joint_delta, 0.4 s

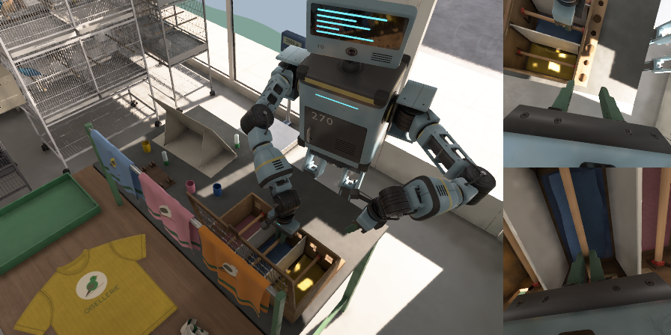R joints 105 -4 -123 61 105 -60 73, 531 22 92, 7 -1 -100, -19 -98 -1, 11. L joints 95 54 -73 97 107 -88 -56, 470 245 285, -7 -40 -91, -99 15 1, 47. Torso joints 497. Base. Camera 1220 337 1242, -59 -38 -72, -55 84 0

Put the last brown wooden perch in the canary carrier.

R487497498490493505499489 B500500500
